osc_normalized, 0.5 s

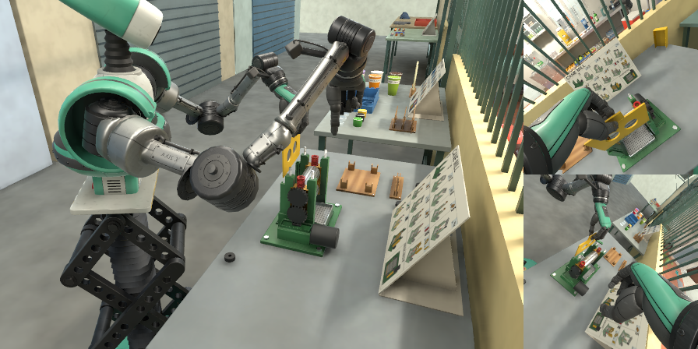R 498 -223 421, -1 -1 -100, 33 94 -1, 21, tips 15 22 125, 15 71 125, 7 44 74, -10 40 66, -21 39 60. L 468 56 303, -4 -14 -99, -77 63 -6, 0, tips 15 -38 124, 19 -53 126, 4 -52 123, -12 -49 122, -27 -50 109. Base. Camera 220 -1010 706, 13 89 -44, 99 -15 -1

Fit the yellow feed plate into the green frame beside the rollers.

[0.000, 0.000, 0.000, 0.000, 0.000, 0.000, 0.57, 0.000, 0.000, 0.000, 0.000, 0.000, 0.000, 0.000, 0.000, 0.000, 0.000, 0.000, 0.000, 0.000, 0.000, 0.000, -0.011, 0.002, -0.064, 0.017, -0.018, 0.022, 0.99, 0.000, 0.000, 0.000, 0.000, 0.000, 0.000, 0.000, 0.000, 0.000, 0.000, 0.000, 0.000, 0.000, 0.000, 0.000, 0.000, 0.000, 0.000]
